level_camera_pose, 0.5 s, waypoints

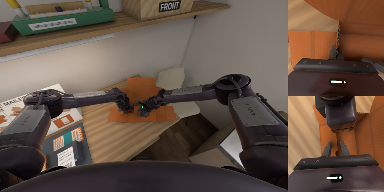R -44 663 362, -52 85 12, 1 -14 99, 30. L -130 692 399, 0 96 29, 100 0 0, 2. Base. Head 0 52. Camera 709, 0 78 62, 100 0 0
R489666340448585512501486599030 L468673350500596529600500500002 B500500500 E500500

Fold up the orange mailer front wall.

R490672342450585514501484599028 L467676349500596528600500499000 B500500501
